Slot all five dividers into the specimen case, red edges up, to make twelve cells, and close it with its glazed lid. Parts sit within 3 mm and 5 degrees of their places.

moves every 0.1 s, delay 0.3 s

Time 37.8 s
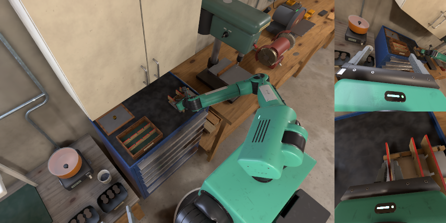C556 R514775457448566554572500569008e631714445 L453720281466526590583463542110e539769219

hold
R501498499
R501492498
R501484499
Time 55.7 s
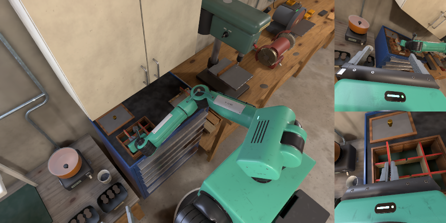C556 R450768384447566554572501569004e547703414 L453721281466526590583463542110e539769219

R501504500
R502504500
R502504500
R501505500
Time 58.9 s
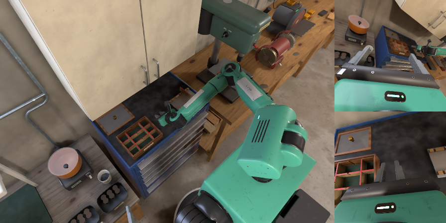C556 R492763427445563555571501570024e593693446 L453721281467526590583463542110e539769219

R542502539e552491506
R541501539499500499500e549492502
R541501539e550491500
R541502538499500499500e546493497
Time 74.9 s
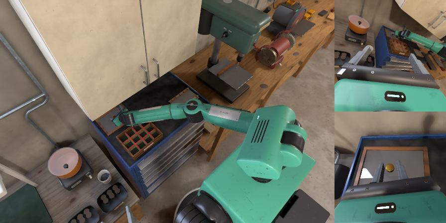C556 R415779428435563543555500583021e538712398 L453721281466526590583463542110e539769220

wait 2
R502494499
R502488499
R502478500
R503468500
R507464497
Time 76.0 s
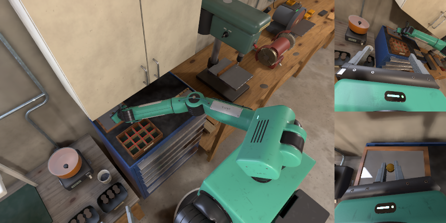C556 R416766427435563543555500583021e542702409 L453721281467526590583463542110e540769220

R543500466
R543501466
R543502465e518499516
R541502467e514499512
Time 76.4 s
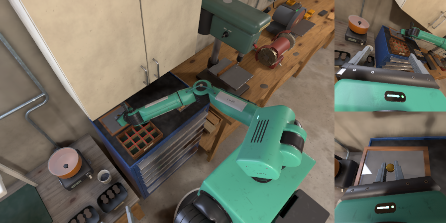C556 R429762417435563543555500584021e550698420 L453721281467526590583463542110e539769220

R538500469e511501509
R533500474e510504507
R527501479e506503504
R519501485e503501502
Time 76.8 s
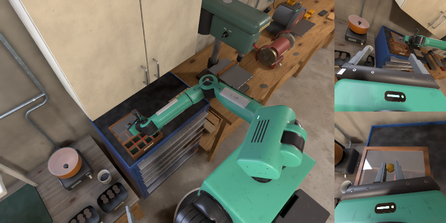C556 R446762403435563543555500584021e558698427 L453721281467526590583463542110e539769220

R513500490
R508500495
R504501498
hold
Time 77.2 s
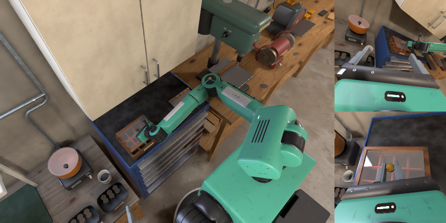C556 R458762394435563543555500584021e561699429 L453721281467526590583463542110e539769220

hold
hold
hold
hold
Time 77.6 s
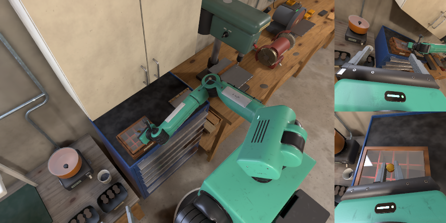C556 R459763393435563543555500583021e562699429 L453721281466526590583463542110e539769220

R501499499
hold
hold
R501498500
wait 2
R501500500
R501502501
R501503500
R502502500
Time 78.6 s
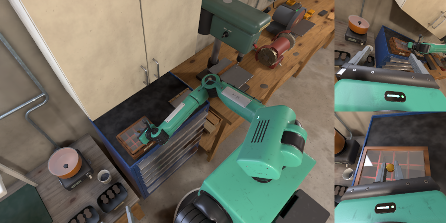C556 R459763393435563543555500583021e561699429 L453721281466526590583463542110e539769220

R502502499
R502502500500500499500
R502501500
R502501500
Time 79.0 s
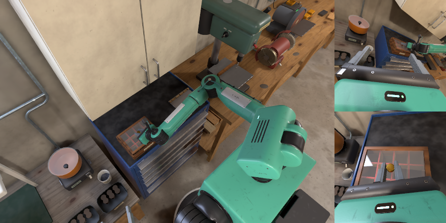C556 R459765393435563543555500583021e561700429 L453721281466526590583463542110e539769220

R502502499
R502502500
R501502500
R501501500
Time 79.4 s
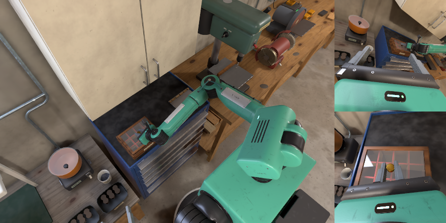C556 R459766393436564543555500584021e561701429 L453721281466526590583463542110e539769220

R502500500
R502500500
hold
R502499500500500500500
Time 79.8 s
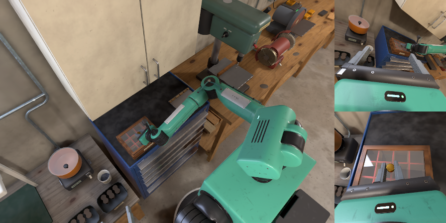C556 R459767393436564543555500583021e561702428 L453721281466526590583463542110e539769220

R502499500500500500529
hold
hold
R501499500
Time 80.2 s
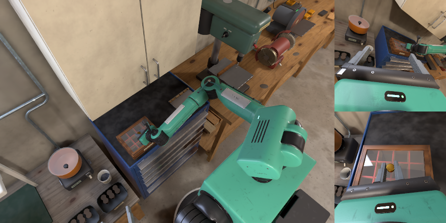C556 R459767393435563543555500583022e561702429 L453721281466526590583463542110e539769220

R501498500
R503493498
R506485497
R513477494500499500500e503484506
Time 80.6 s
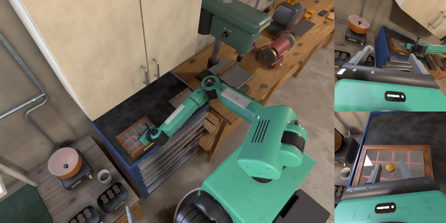C556 R459767393436564543555500583050e561702429 L453721281466526590583463542110e539769220

R520472491500498500500
R531473487500497501500
R539478485500495501500
R538484487501495501500
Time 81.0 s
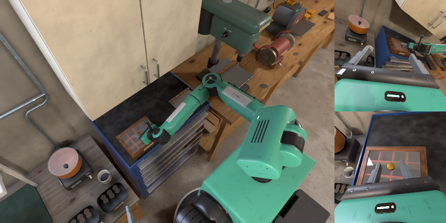C556 R462760391435563542554500584050e562699430 L453721281467526590583463542110e539769219

R531487490501496500500e514490510
R521491492501497500500e508490506
R513494495500498500500e506495504
R507497498
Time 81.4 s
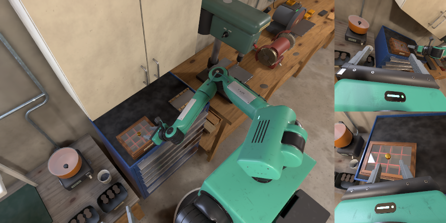C556 R477752386432562538549500587050e570694436 L453720281467526590583463542110e539769219

hold
hold
hold
hold
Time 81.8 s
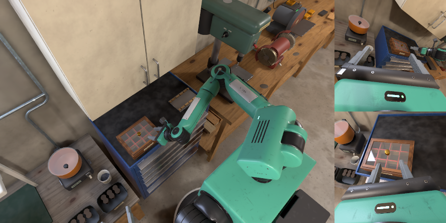C556 R482750384431562536546500589050e573691438 L453721281466526590583463542110e539769219

hold
hold
hold
hold
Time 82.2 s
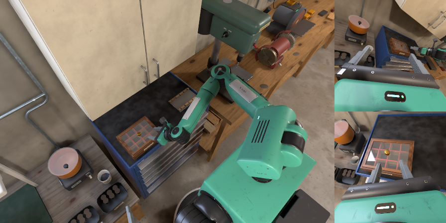C556 R482750384431562536547500589050e573691438 L453721281466526590583463542110e539769219

hold
hold
hold
hold
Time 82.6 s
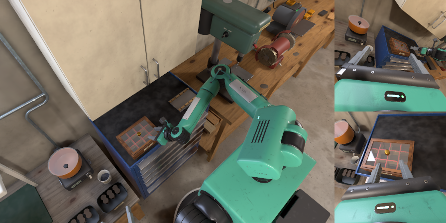C556 R482750384431562536547500589050e573691438 L453721281466526590583463542110e539769219

done
